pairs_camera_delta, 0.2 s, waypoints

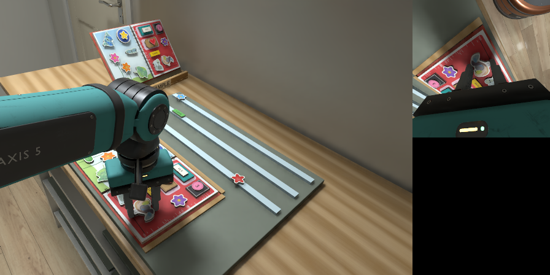R -126 138 560, -8 81 59, -91 17 -37, 38. Camera 492, 9 -81 -59

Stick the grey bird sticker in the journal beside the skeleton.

position x=-1 y=+2 z=+1 rotation rx=+0.3 ry=-0.1 rz=+0.2 grip=+15
